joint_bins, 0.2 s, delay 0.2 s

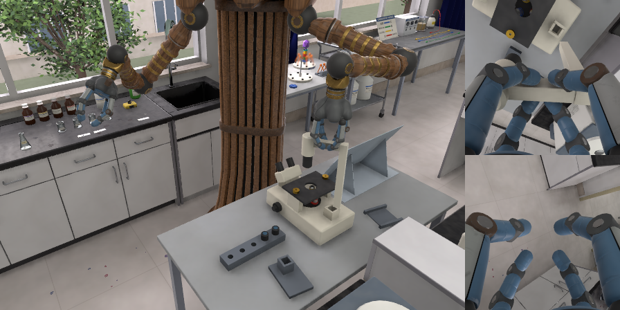R joints -86 -40 104 133 29 -91 109, 623 -519 469, 67 -21 -71, -20 -98 10, 50, tips 0 -35 179, 35 0 179, 0 35 179, -35 0 179. L joints 73 74 -85 119 78 -101 -12, 574 387 433, 0 -1 -100, -56 83 -1, 28, tips 0 24 178, 21 4 176, -4 -23 177, -22 -6 176. Torso joints 582. Base. Camera 1737 309 1073, -83 -19 -52, -22 98 -2

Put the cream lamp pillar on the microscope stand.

127 127 129 128 128 128 128 65 128 128 128 128 128 128 128 128 128 128 128 128 138 132 116 135 126 138 94 17 128 128 128 128 128 128 128 128 128 128 128 128 127 128 128 128
